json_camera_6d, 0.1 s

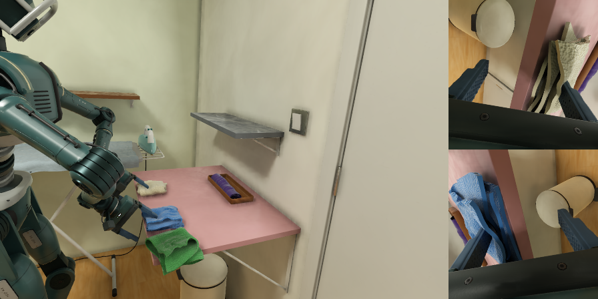R -279 270 888, 64 60 48, -64 76 -8, 91. L -380 201 1124, 65 59 47, 64 -76 7, 91. Base. Camera 490, 7 -96 -26
{"right": {"position": [-0.279, 0.270, 0.888], "rotation": [0.416, 0.253, -0.874, -0.641, 0.762, -0.085], "gripper": 0.091}, "left": {"position": [-0.380, 0.201, 1.124], "rotation": [-0.401, -0.256, 0.879, 0.643, -0.762, 0.072], "gripper": 0.091}, "base": [0.000, 0.000, 0.000]}

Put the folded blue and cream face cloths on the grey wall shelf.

{"right": {"position": [-0.289, 0.271, 0.884], "rotation": [0.416, 0.245, -0.876, -0.616, 0.784, -0.073], "gripper": 0.087}, "left": {"position": [-0.391, 0.203, 1.120], "rotation": [-0.401, -0.256, 0.879, 0.619, -0.784, 0.054], "gripper": 0.087}, "base": [0.000, 0.000, 0.000]}
